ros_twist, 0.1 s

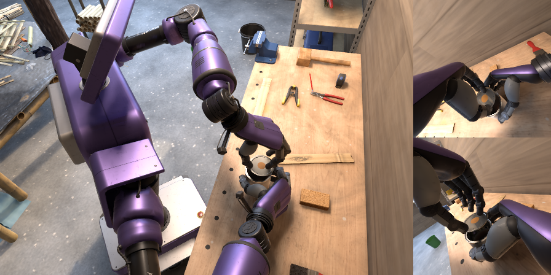R 494 -369 80, 13 86 -50, 99 -15 0, 96, tips 27 19 218, 36 139 220, 7 143 219, -22 142 212, -48 156 191. L 493 -379 175, -2 0 -100, -90 44 2, 60, tips 27 -40 217, 36 -111 216, 6 -141 222, -22 -122 213, -48 -126 191. Camera 98 -839 1086, 23 58 -78, 89 -46 -8

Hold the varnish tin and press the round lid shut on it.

right_twist: {linear: {x: -0.001, y: 0.001, z: 0.006}, angular: {x: 0.00, y: 0.00, z: 0.00}}
right_gripper: {position: 0.081}
right_thumb: {thumb_x: 0.000, thumb_y: 0.000, thumb_z: 0.000}
right_index: {index_x: 0.000, index_y: 0.000, index_z: 0.000}
right_middle: {middle_x: 0.000, middle_y: 0.000, middle_z: 0.000}
right_ring: {ring_x: 0.000, ring_y: 0.000, ring_z: 0.000}
right_little: {little_x: 0.000, little_y: 0.000, little_z: 0.000}
left_twist: {linear: {x: 0.000, y: 0.000, z: 0.000}, angular: {x: 0.00, y: 0.00, z: 0.00}}
left_gripper: {position: 0.045}
left_thumb: {thumb_x: 0.000, thumb_y: 0.000, thumb_z: 0.000}
left_index: {index_x: 0.000, index_y: 0.000, index_z: 0.000}
left_middle: {middle_x: 0.000, middle_y: 0.000, middle_z: 0.000}
left_ring: {ring_x: 0.000, ring_y: 0.000, ring_z: 0.000}
left_little: {little_x: 0.000, little_y: 0.000, little_z: 0.000}
